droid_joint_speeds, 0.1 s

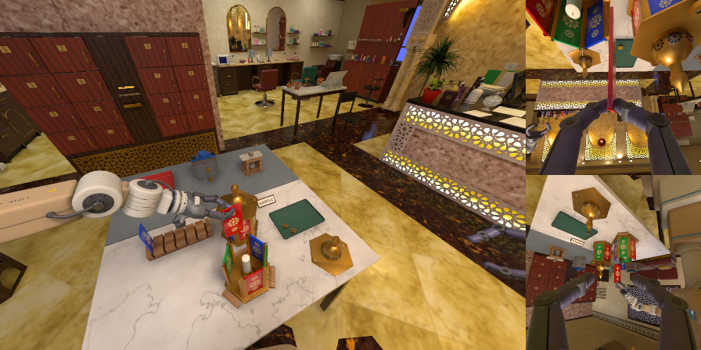R joints 28 114 -80 85 4 75 -39, 222 -543 378, 38 72 -57, -88 47 0, 50, tips 0 -34 146, 0 33 146. L joints 83 35 -97 98 -28 2 -10, 472 31 339, 27 -75 -61, 94 34 0, 0, tips 0 7 145, 0 -8 146. Torso joints 684. Base. Camera 99 -16 765, 77 -12 -63, -15 -99 0

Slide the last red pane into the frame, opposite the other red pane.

[0.00, 0.00, 0.00, 0.00, 0.00, 0.00, 0.00, 0.60, 0.000, 0.000, 0.000, 0.000, 0.000, 0.000, 0.01, -0.12, -0.02, -0.09, -0.06, 0.08, -0.01, 1.00, 0.000, 0.000, 0.000, 0.000, 0.000, 0.000, 0.000, 0.000, 0.000, 0.00]
